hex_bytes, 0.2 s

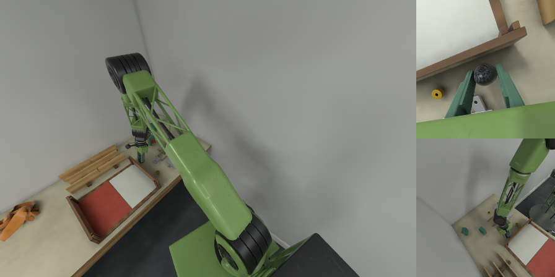R -488 827 655, -22 94 -25, -71 2 70, 40. Camera 882, 0 68 73, 100 0 0

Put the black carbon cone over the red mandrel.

7177596B776E6AF9BCAC7
